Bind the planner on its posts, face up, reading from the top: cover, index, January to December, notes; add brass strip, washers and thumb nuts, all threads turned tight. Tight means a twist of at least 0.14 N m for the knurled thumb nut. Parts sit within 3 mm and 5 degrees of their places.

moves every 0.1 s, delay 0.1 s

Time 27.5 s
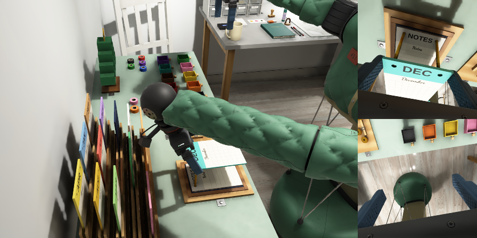C538 R541593508500600500476500597110e562574626 L513647397542591507484500599104e603588334

hold
L501500500
L501502500500501500500
L501503500
L501504500
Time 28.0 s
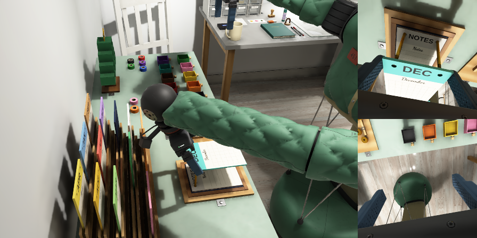C538 R541593508500600500476500597110e562574626 L513648396542591507484500599104e603589334

L502504500
L502504499
L501502499
hold
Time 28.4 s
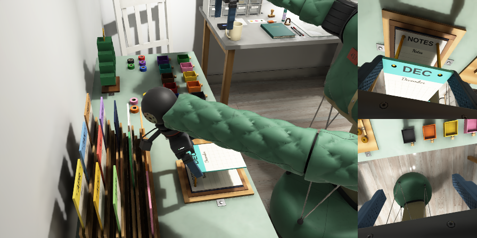C538 R541593508500600500476500597110e562574626 L513650396542591507484500599104e603590334

L501499500
hold
hold
L501502500
L501507500
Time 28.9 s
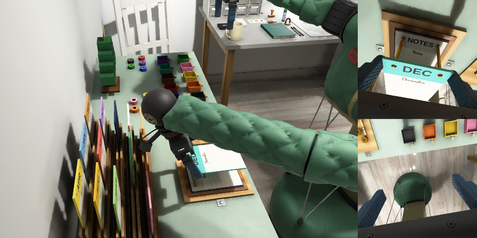C538 R541593508500600500476500597110e562574626 L513651396542591507484500599104e603590334

L502515500
L502521500
L501524500e493512506
L501523500
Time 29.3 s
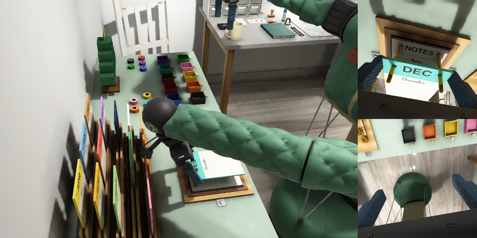C538 R541593508500600500476500597110e562574626 L513658397542591507484500599104e602594334

L501516500
L502510499
hold
hold
